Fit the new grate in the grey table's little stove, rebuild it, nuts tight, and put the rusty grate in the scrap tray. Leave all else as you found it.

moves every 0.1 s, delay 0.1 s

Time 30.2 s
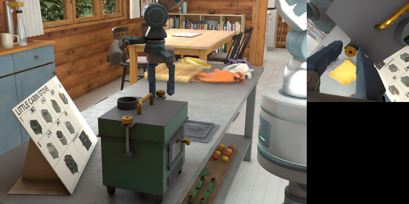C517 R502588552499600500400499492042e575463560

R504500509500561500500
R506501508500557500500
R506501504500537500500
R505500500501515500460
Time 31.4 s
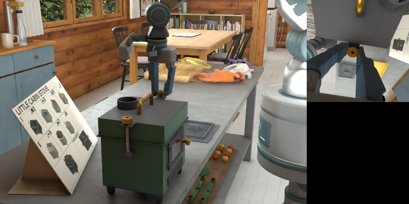C517 R503587554499600501407498536027e577462561

R502501493500438499500
R503501493500438499500
R505501494500438500500
R506501495500438500500
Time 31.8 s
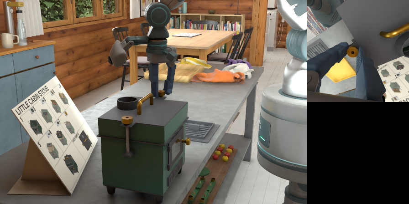C517 R504587551499600501413499451027e576462559

R507501496501438499500
R508501497501438499500
R508501499501438499500
R508501500501438499500
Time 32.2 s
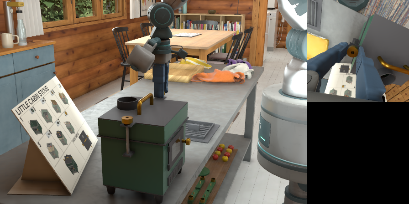C517 R506587549498600500481500402027e578461559

R508501502501438499500
R508501503501438499500
R507501504501438499500
R506501506501438500500
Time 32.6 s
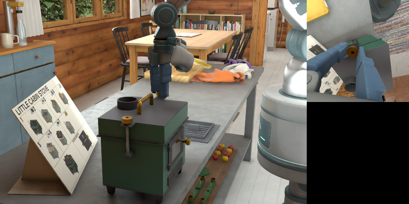C517 R509587550499600500563501422027e580460559

R505501506501438500500
R503501507502438500500
R502501507502438500500
R500501507502437500500
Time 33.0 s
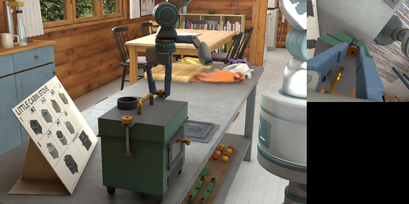C517 R510587553499600500600501498027e581459560

R499501507502437500500
R497501506501438501500
R496501505501438501500
R496501504501442501500
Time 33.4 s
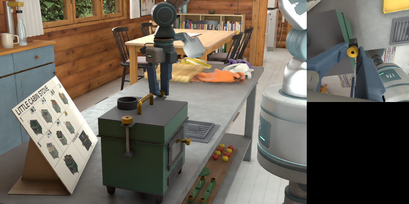C517 R509587555500600500565501576027e580460561

R498501502501462501500
R500501501501484501500
hold
hold
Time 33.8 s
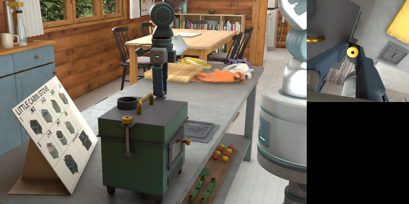C517 R507587556499600500525500597027e579460562

R502501500500501501515
R502501500500501501514
hold
hold
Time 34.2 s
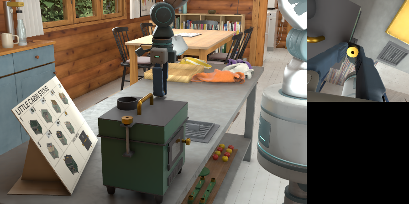C517 R508587556499600500526500597035e579460562

hold
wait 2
R502500502500504500500
R503500504500511500500
R506500502500530500500
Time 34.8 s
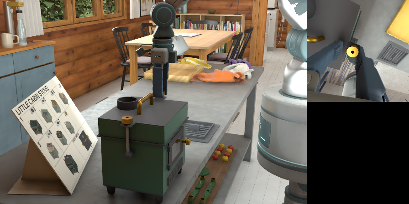C517 R508587556499600500528500596041e579460562

R508501498500548500500
R509501494500559500500
R508501493500561500500
R505500491500562500500
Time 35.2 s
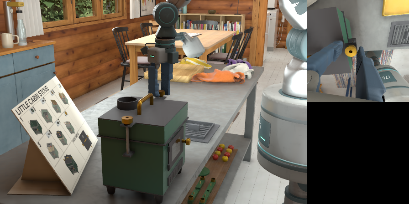C517 R510587556499600501576500565041e581459561

R503500491499562500500
R501501490499561500500
R500501491499561500500
R497501491500561500500
